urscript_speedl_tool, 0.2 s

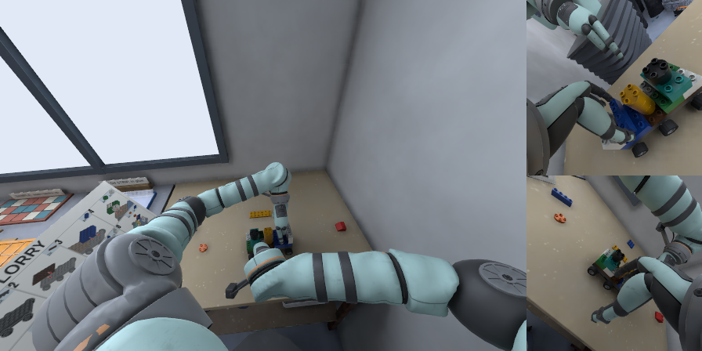R -31 512 229, 0 100 0, -12 0 99, 50, tips 12 -3 104, 12 82 105, 5 36 62. L 28 543 352, 1 100 0, -13 0 99, 40, tips 13 -3 105, 13 -74 106, 5 -38 53. Base. Head 40 35. Camera 623, -3 63 78, 100 5 0

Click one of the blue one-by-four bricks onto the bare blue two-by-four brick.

speedl(in_tool([0.000, 0.000, 0.000, 0.00, 0.00, 0.00]), a=5) # right
rq_move(97) # right
set_thumb([0.000, 0.000, 0.000]) # right
set_index([0.000, 0.000, 0.000]) # right
set_middle([0.000, 0.000, 0.000]) # right
speedl(in_tool([-0.005, 0.008, 0.011, -0.03, 0.00, -0.03]), a=5) # left
rq_move(175) # left
set_thumb([0.000, 0.000, 0.000]) # left
set_index([0.000, 0.000, 0.000]) # left
set_middle([0.000, 0.000, 0.000]) # left
set_base([0.000, 0.000, 0.00])
set_head([0.00, 0.00])
